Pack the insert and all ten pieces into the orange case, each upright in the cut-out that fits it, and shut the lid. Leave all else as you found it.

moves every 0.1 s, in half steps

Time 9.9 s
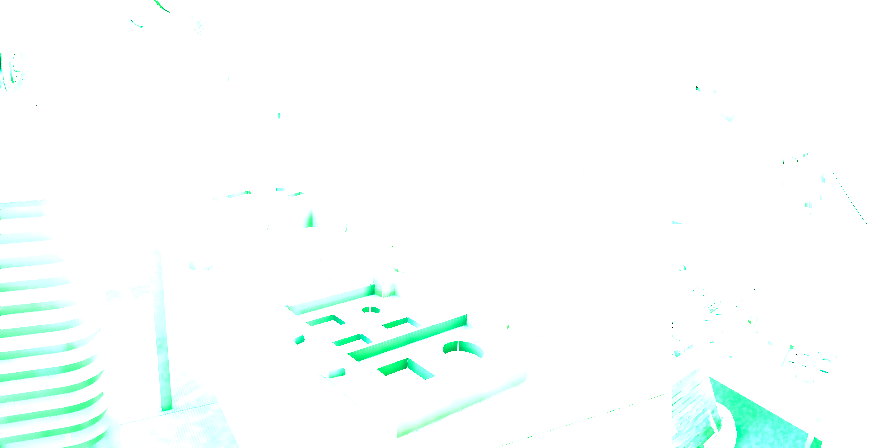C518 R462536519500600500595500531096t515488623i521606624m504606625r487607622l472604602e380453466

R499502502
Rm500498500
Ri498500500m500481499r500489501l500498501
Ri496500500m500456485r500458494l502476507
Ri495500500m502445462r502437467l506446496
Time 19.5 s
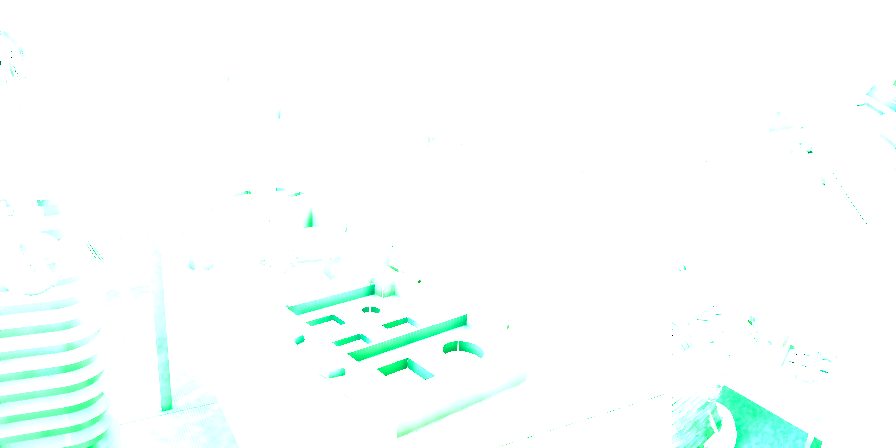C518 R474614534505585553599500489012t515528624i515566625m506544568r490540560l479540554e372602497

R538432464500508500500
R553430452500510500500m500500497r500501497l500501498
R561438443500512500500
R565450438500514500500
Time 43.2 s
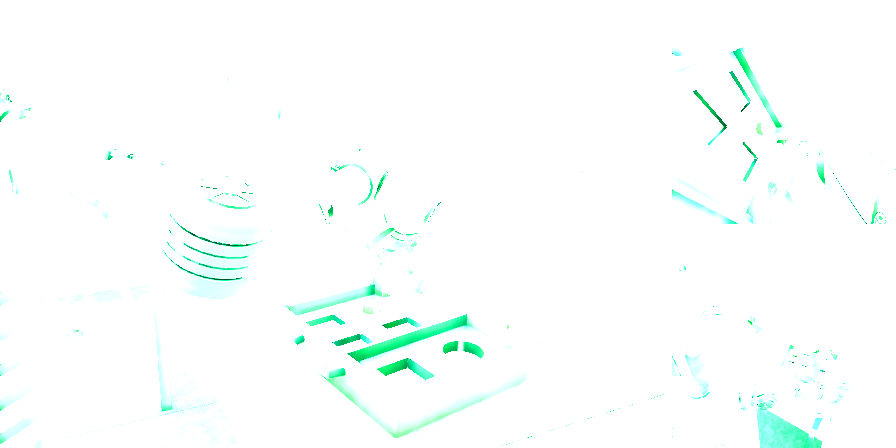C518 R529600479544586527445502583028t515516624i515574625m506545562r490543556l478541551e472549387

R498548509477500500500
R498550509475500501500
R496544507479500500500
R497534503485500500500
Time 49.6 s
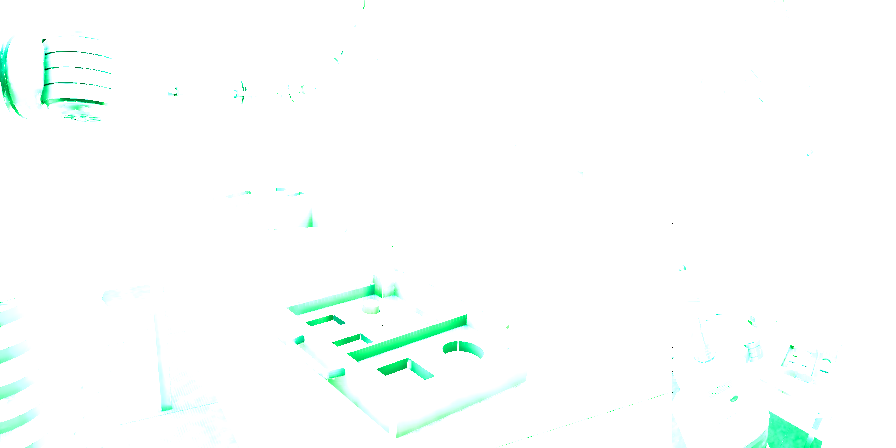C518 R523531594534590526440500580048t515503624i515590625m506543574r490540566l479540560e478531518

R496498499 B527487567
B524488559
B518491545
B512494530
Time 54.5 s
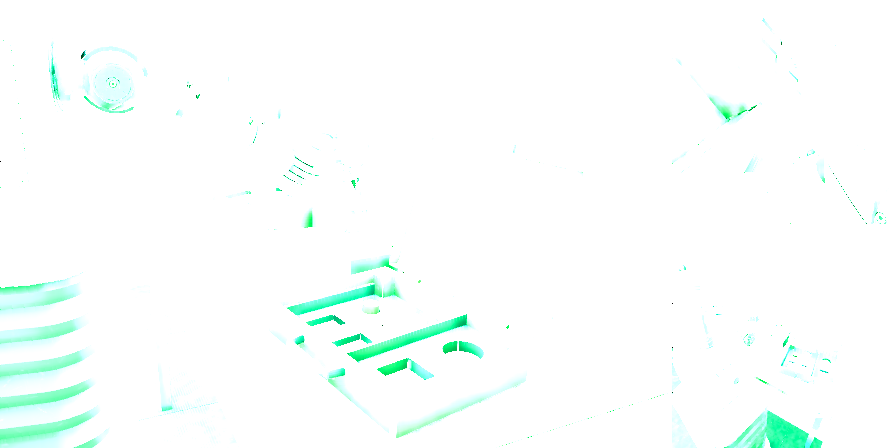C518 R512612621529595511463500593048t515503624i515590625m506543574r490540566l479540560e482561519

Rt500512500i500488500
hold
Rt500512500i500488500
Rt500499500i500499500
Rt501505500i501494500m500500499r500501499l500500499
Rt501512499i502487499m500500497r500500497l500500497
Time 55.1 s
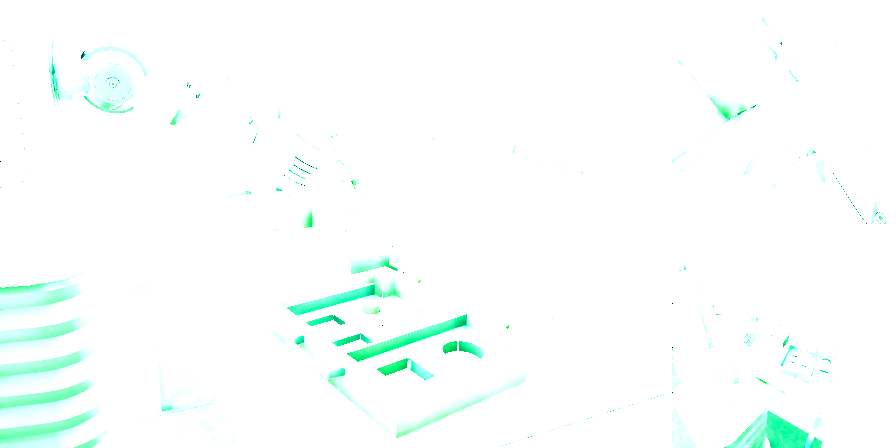C518 R512612621529595511463500593034t515513625i515580626m506543573r490540565l479540559e482561519

Rt501516498i502483498
Rm500500497r500500497l501500497
R498488499t501519497i501482497m500500497r500500497l501501498
R498464499m500500497r500500497l501501498
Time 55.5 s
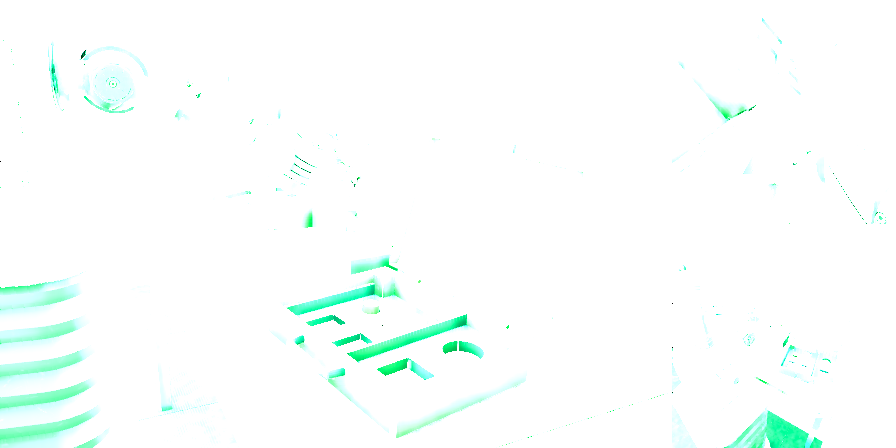C518 R512611621529595511463500593033t515514624i515579626m506543569r490540562l479540555e483560518

R498432499m500500497r500500497l500500498
R498402499m500500497r500500497l500500498
R498384499
R498382499m500500497r500501498l500501498
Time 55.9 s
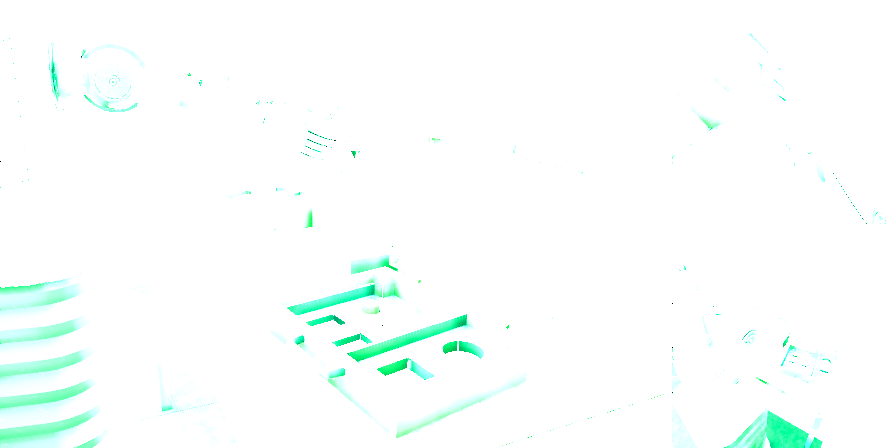C518 R512594621529595511463500593032t515514624i515579626m506543566r491540559l479540553e489549516

R498380499
R496380499
R488382501m500501498r499501499l500501499
R479386506
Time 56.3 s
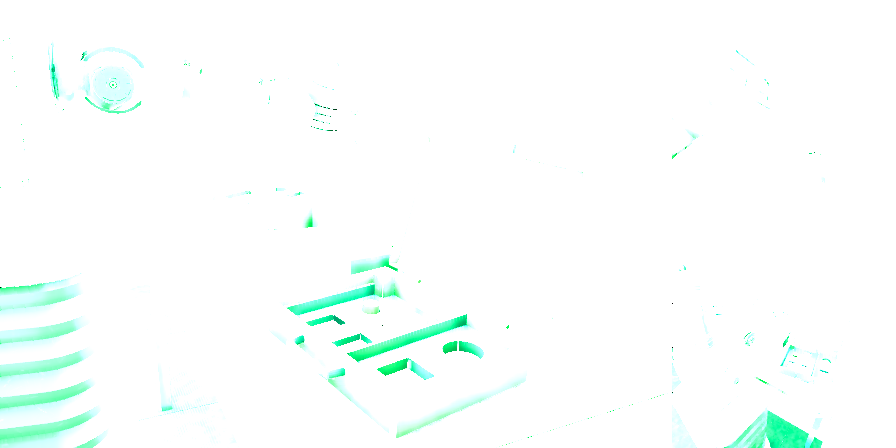C518 R511568621529595511463500593033t515514624i515579626m506544563r490541557l478542552e493537516

R456404513
R425438521m500501500r500501499
R399470516
R384490502
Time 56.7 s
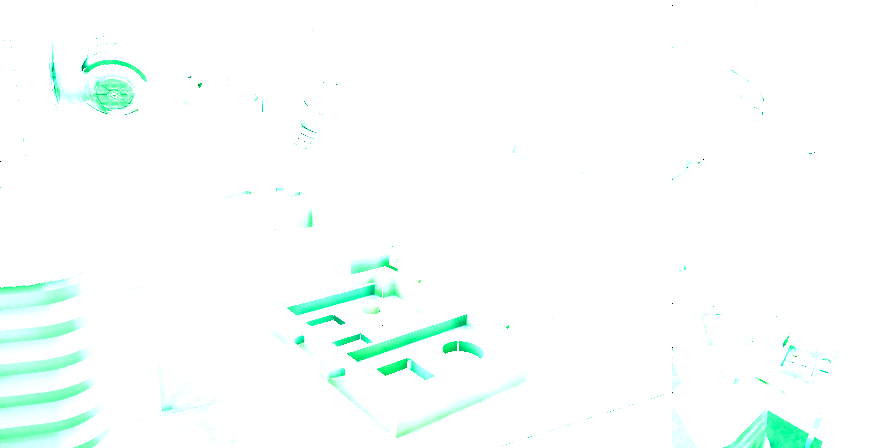C518 R496556625529595511463500593033t515514624i515579626m506545563r490542556l478542551e486544526

R387498482
R399500468
R417500465
R437502468
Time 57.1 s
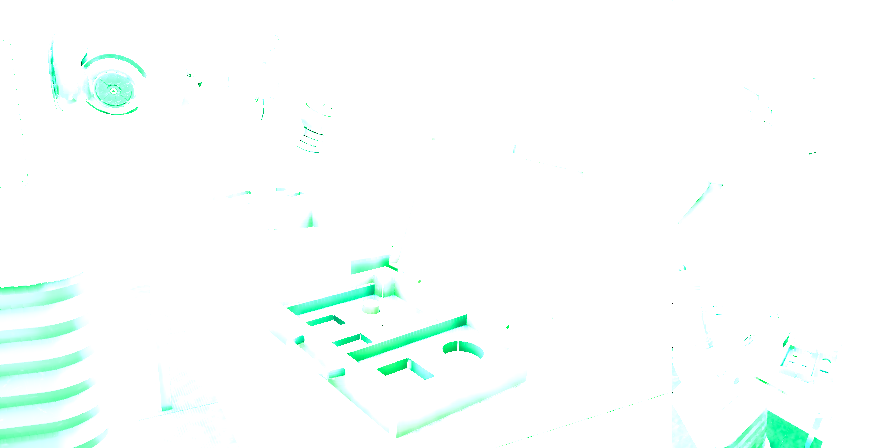C518 R477556619530595511463500593033t515514624i515579626m506545563r490542556l478542551e487546523

R459502479
R480500489
hold
hold
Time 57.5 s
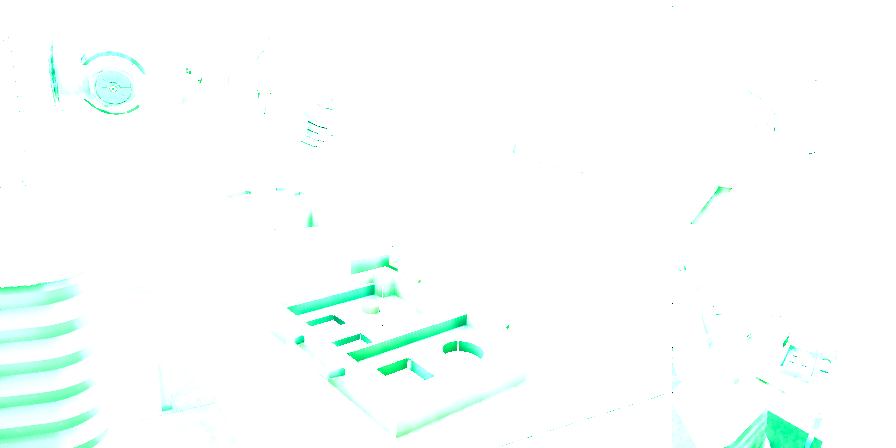C518 R473556617529595511463500593033t515514624i515579626m506545563r490542556l478542551e489544520

R499500498
hold
B500501497
B499503487
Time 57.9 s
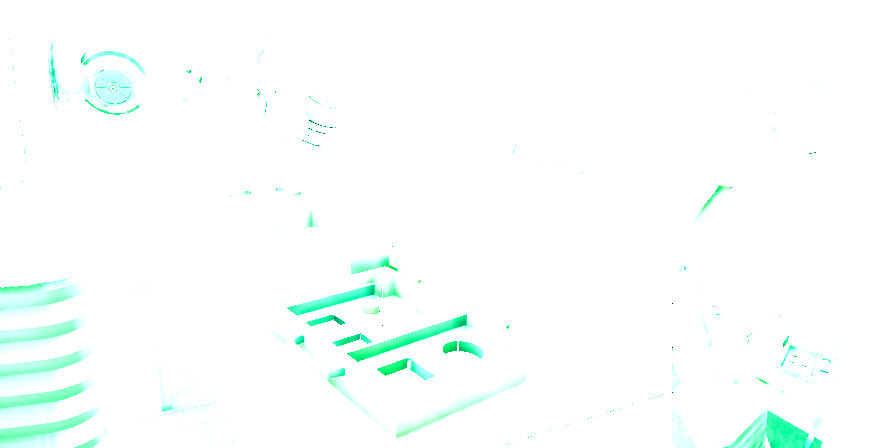C518 R474556617529595511464500593033t515514624i515579626m506545563r490542556l478542551e490543520

B499507472
B499511456
B498514445
B498516435
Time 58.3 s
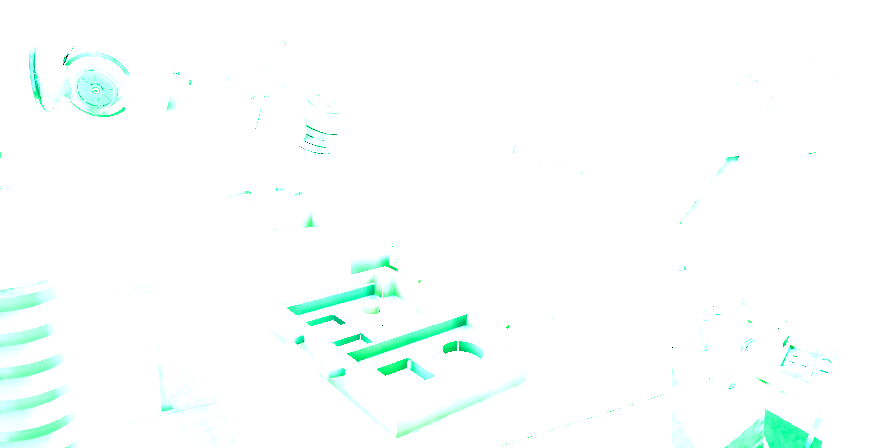C518 R488556600530595507476500597033t515514624i515579626m506545563r490542556l478542551e491543505

Rt499518498i502481497r500501499 B498518429
B498519425
B498519424
B499518429
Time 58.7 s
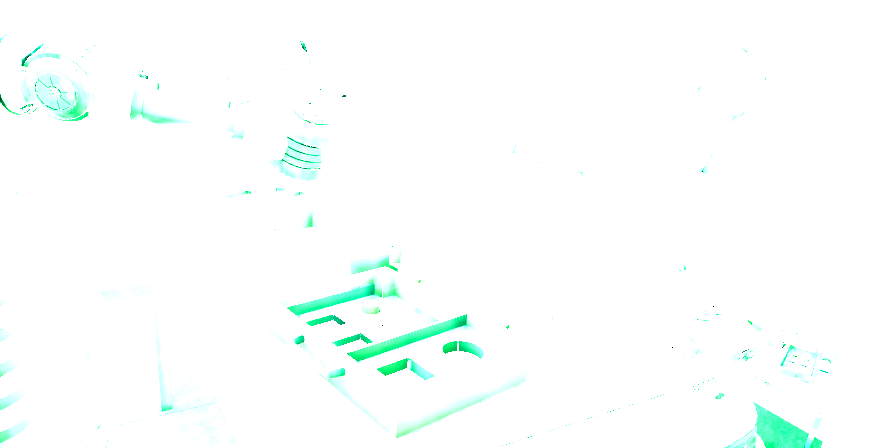C518 R506556570531595500498500600034t514513625i515579626m506545563r490543556l478542551e488543477

B499516435
Rt502518497 B498513445
B498510458
B499507473
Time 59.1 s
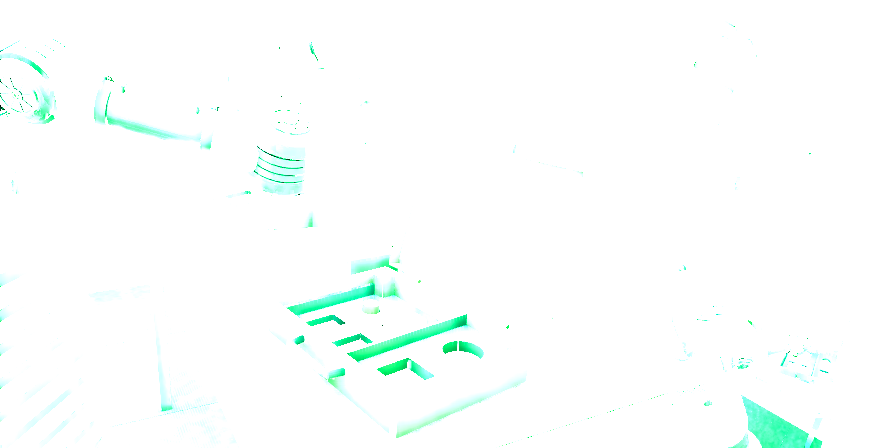C518 R514556548531595496513500599034t515514625i515579626m506545563r490543556l478542551e482543456

B500503487
B499502491
B497503482
B495507466
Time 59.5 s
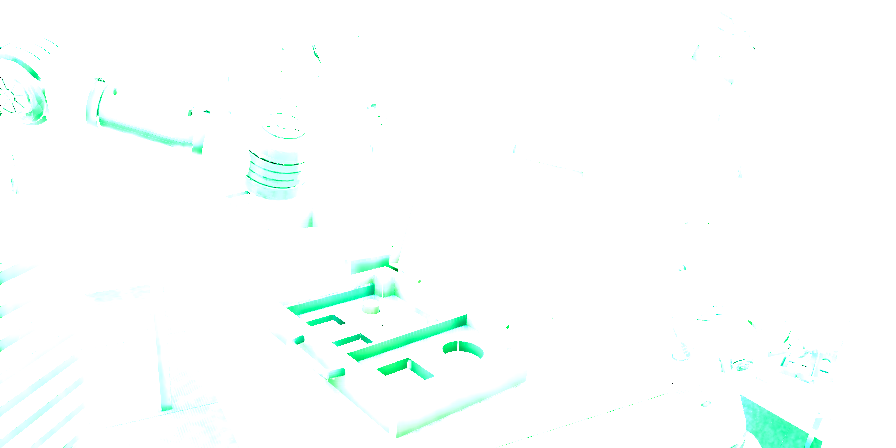C518 R517557541530595494517501598033t515514624i515579626m506545563r490543556l478542551e480543450

B493510452
B491512441
B489514431
B489515425
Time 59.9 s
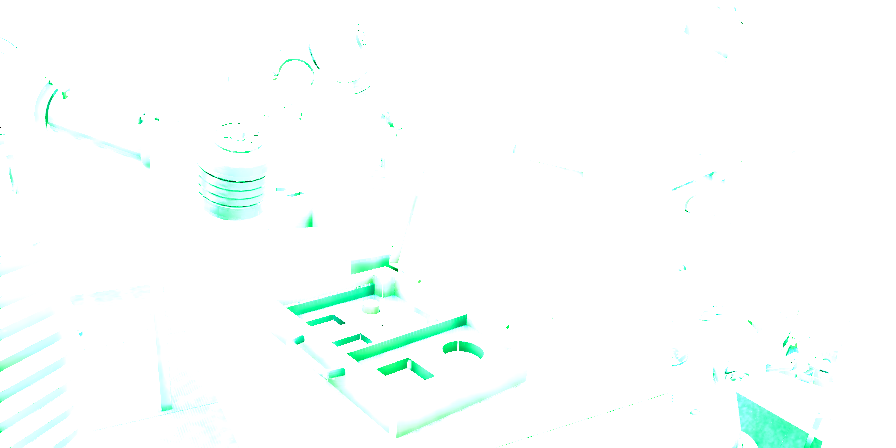C518 R521556508529595489535500594033t515514624i515579626m506545563r490543556l478542551e470543429

B489515424
B489515427
B490514430
B491513439
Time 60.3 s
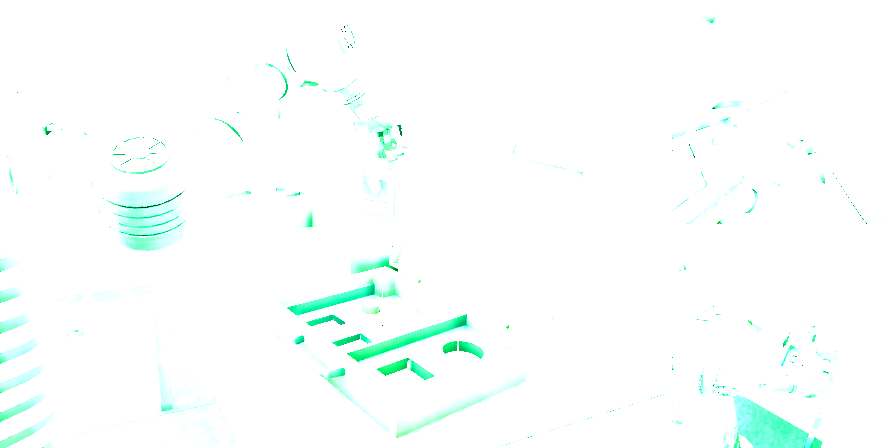C518 R518556471526595483553500585033t515514624i515579626m506545563r490543556l478542551e451543403

B493510450
B494507464
B497504478
hold
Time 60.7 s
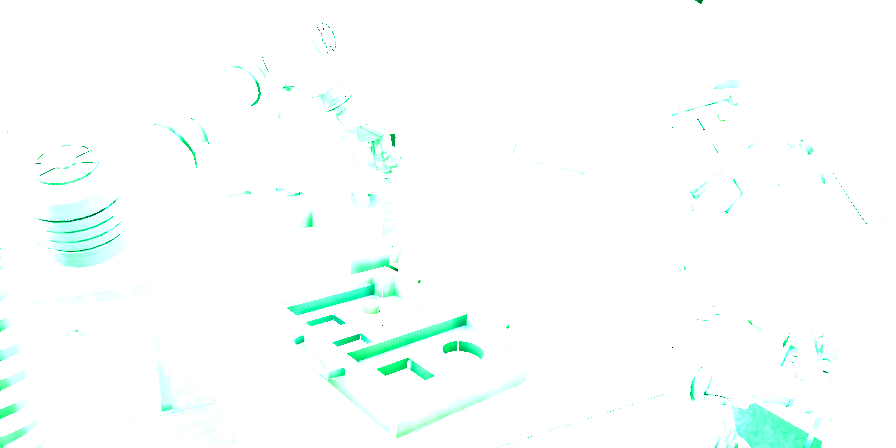C518 R514556454524595481561500579034t515514624i515579626m506545563r490543556l478542551e439543391

hold
hold
hold
hold
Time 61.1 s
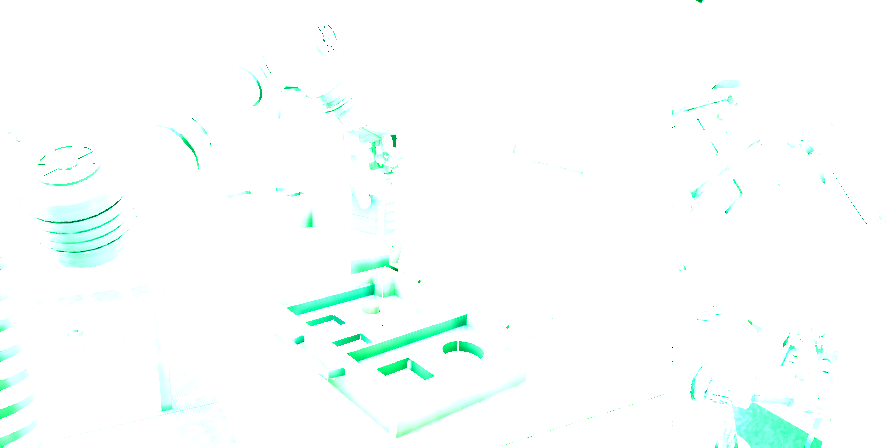C518 R515556455524595481561500579033t515514624i515579626m506545563r490543556l478542551e439543391

R520498490500504500500
R542504480500510500500
R560520468500514500500
R559540460500518500500
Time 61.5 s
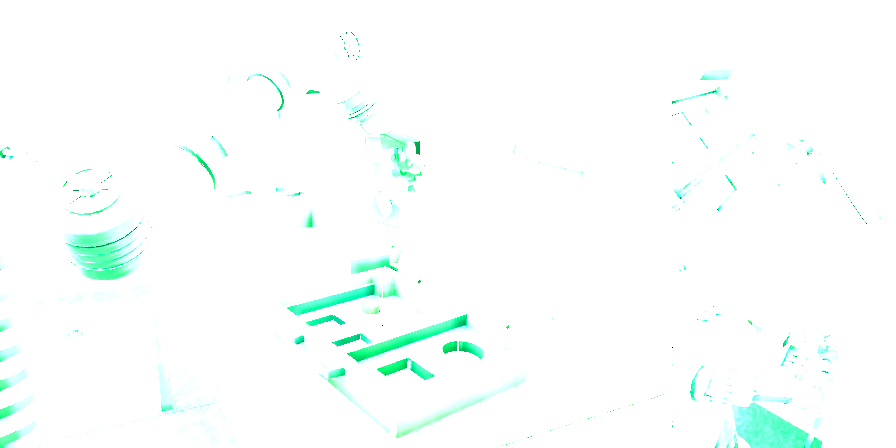C518 R524559450522595479567501575033t515514624i515579626m506545563r490543556l478542551e441550398

R542564457499520498500
R520582459498522499500
R500592465498522499500
R491594469499520498500
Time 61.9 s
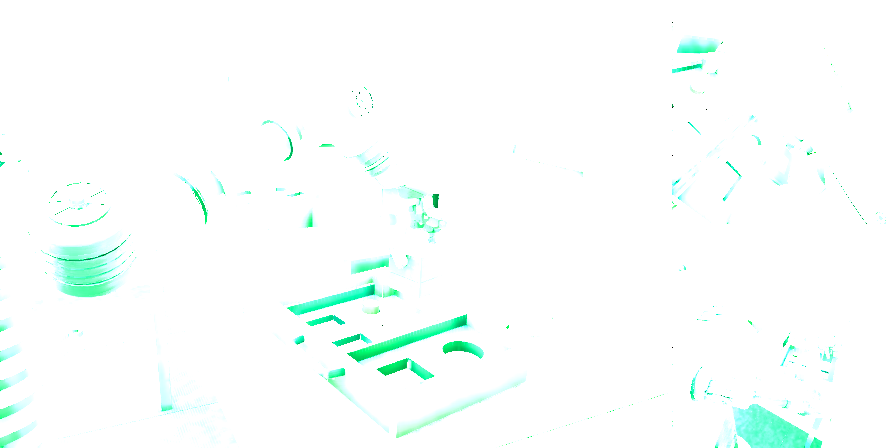C518 R528575442519595476577501564033t515514624i515579626m506545563r490543556l478542551e438553395

R485584475499518498500
R484574480500516500500
R486554487500512500500
R489540491500508500500
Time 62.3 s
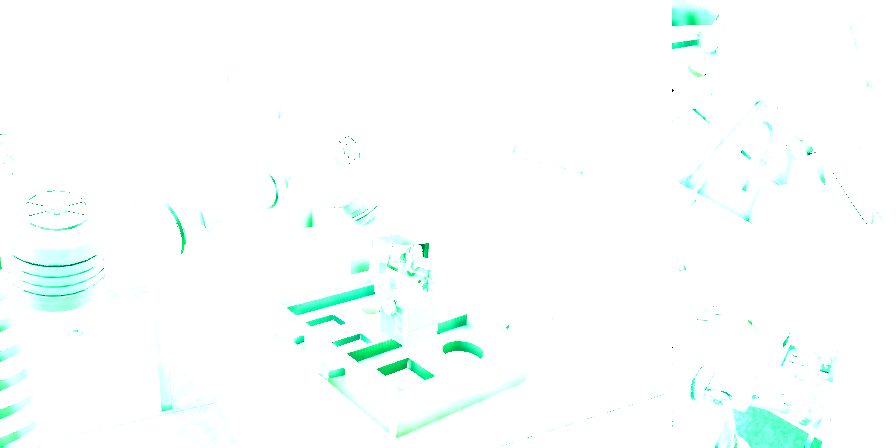C518 R525589438517595474583501556033t515514624i515579626m506545563r490543556l478542551e433553389

R493522496
R496510499
hold
hold
hold
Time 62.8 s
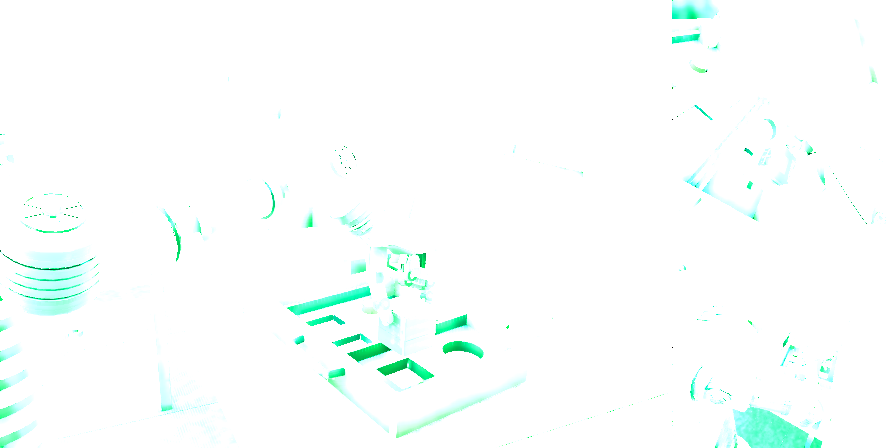C518 R525591437517595474583501555033t515514624i515579626m506545563r490543556l478542551e432554388

R506510498502502508500
R512522497504502515500
R510532499506500521500
R508532500504500522500
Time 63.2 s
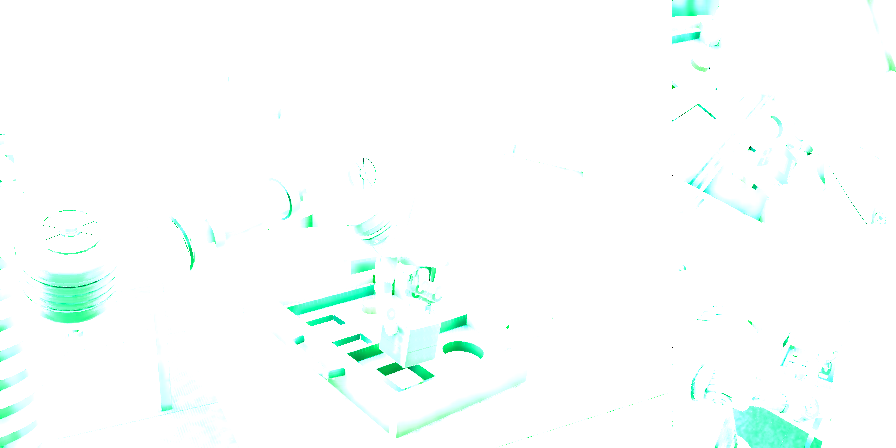C518 R526596437506597477583508555033t515514624i515579626m506545563r490543556l478542551e434559394

R502526501502500516500
R501522502501500510500
R499520502501500504500
R498520501
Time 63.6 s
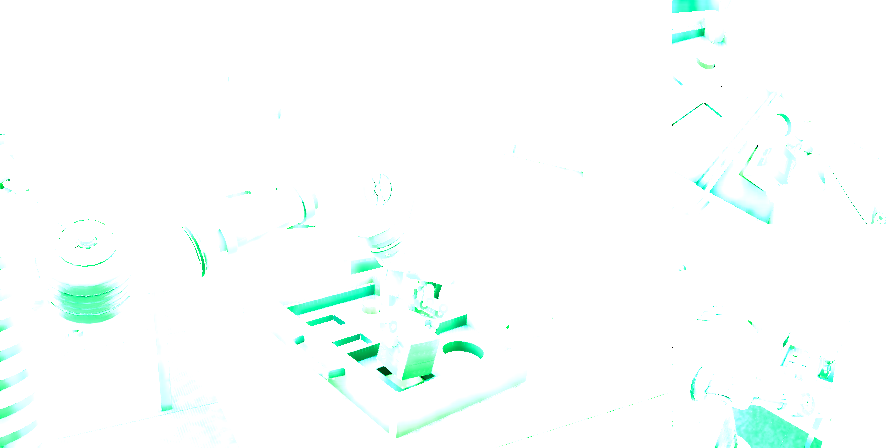C518 R527601437499597478583513555033t515514624i515579626m506545563r490543556l478542551e435563401

R504512499
R508506498499500498500
R502504501497500490500
R490506503494500479500
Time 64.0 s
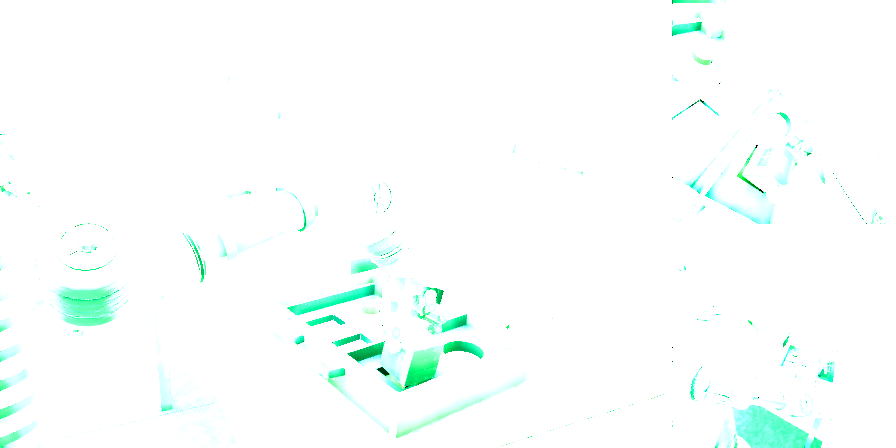C518 R528602437503597476583510554034t515513624i515578626m506545563r490543556l478542551e435564402

R482508503494500473500
R481512505497500474500
R485518504498500484500
R490524503
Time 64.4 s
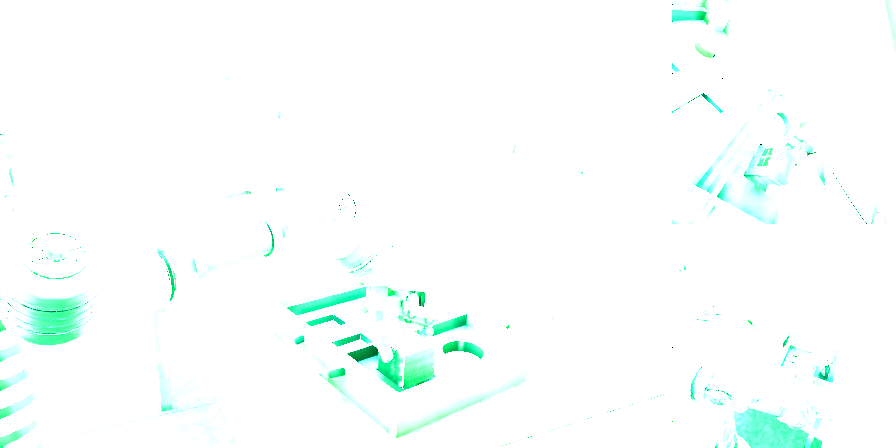C518 R525605437517595474584500554034t515513624i515578626m506545563r490543556l478542551e429565393

R497518503
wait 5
R498502501
hold
hold
R499500498t501510499i501491499
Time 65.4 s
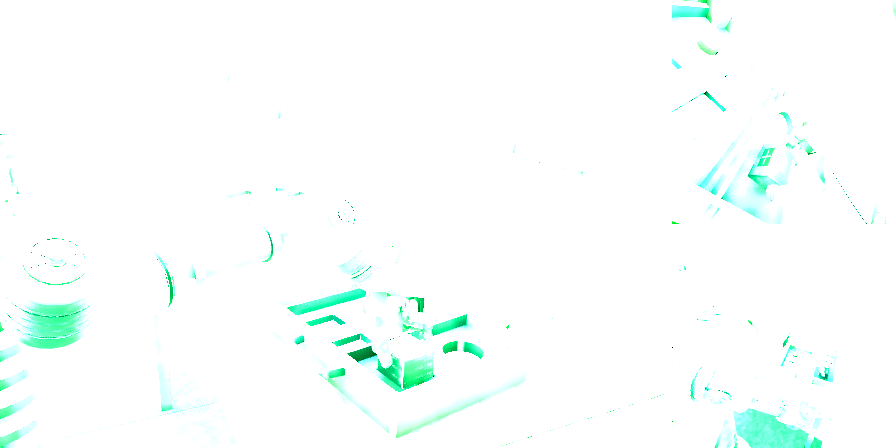C518 R525607437517595474584500554034t515513624i515578626m506545563r490543556l478542551e429567394

Rt501500500i500499500
R498498501t500498500i500502500
R499494502t500496500i500504500
R497478503t499490500i500510500m500499503r500499502l500499501
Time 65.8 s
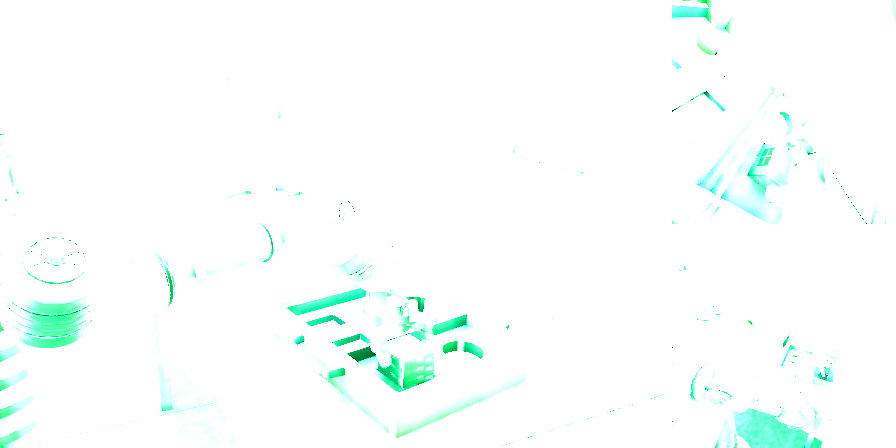C518 R525606437517595474584500554038t515511624i515581626m506545563r490543556l478542551e429566394

R494458508t500483500i500518500m500499507r500498506l501498505
R478438525t500488500i500514500m500498508r500499504l500499503
R461426544i500507499m500499507r500497504l501499505
R446424559r500499505l500499504
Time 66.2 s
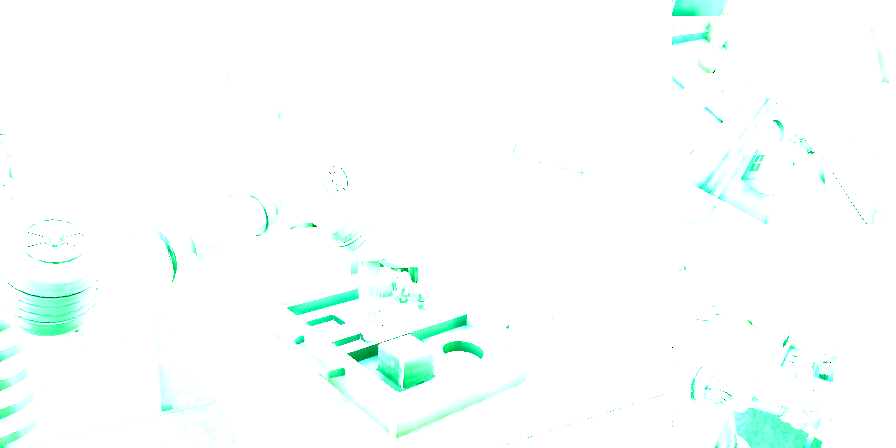C518 R521595441517595474584500554059t515496625i515598626m506543571r490541561l478540555e431560390

R440430567m500500503
R438436574r500501503l500499502
R436442576r500500502
R439446571i500499500r500500501
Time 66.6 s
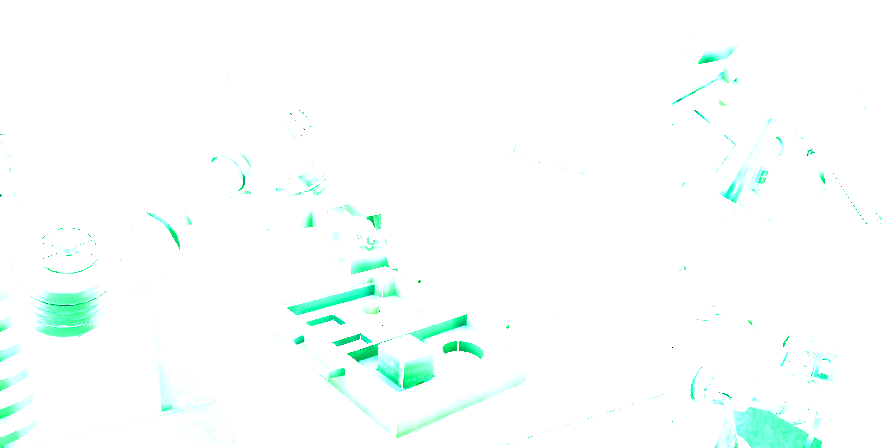C518 R509582455518595474584499554059t515496625i515598625m506543574r490540565l478539559e432566398

R445454563
R458464549
R467476537
R481488520
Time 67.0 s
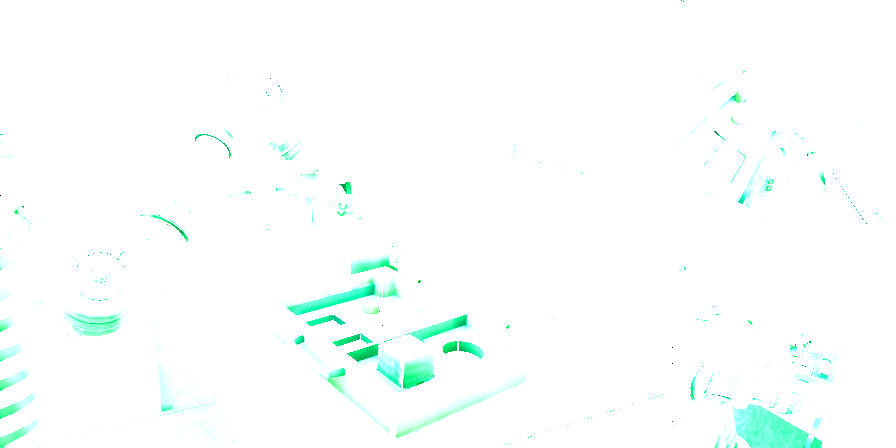C518 R500574466517595474584499554059t515496625i515597625m506543574r490540566l478539559e432576416

hold
R498500501
hold
hold
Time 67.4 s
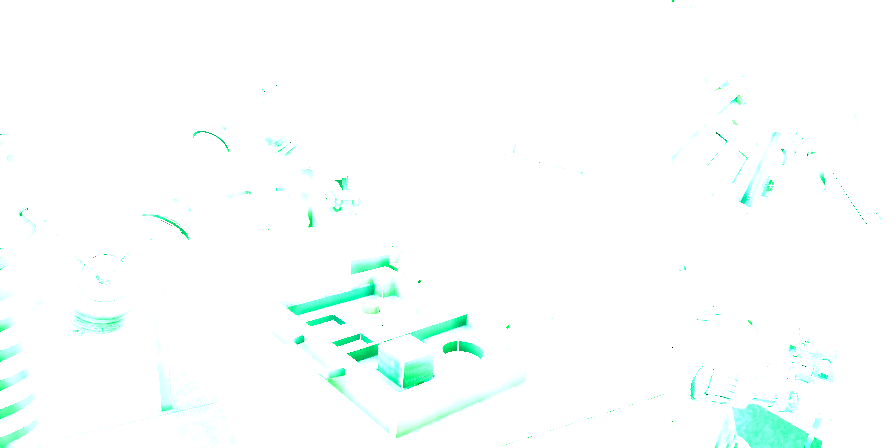C518 R500573466517595474584500554059t515496625i515597625m506543574r490540566l478539559e432577418

B501498504
B504494516
B507488534
B511482550
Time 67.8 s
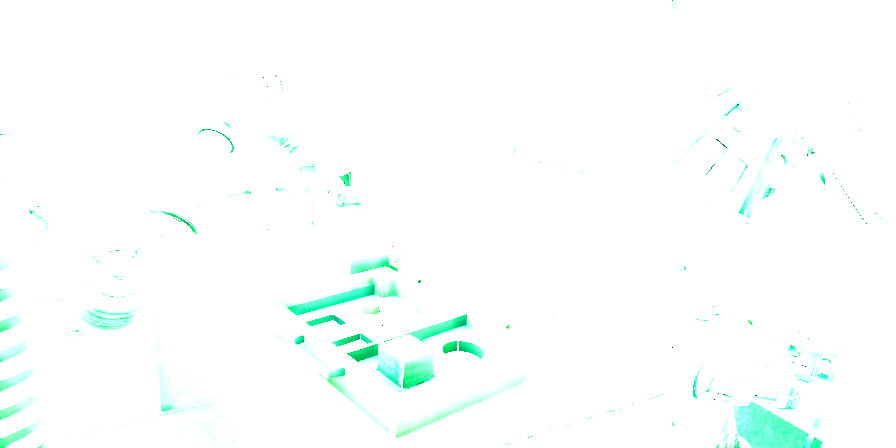C518 R501573473519595475581500558059t515496625i515597625m506543574r490540566l478539559e436577421

B514478562
B516476567
B515476567
R497500503 B513479560
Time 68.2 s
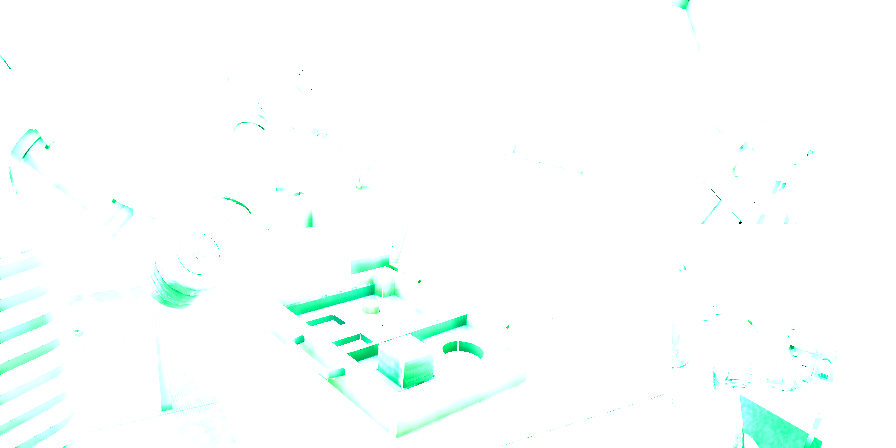C518 R509573498522595478571500571059t515496625i515597625m506543574r490540566l478539559e454577438

B511483549
B508488534
B503494517
B501496511
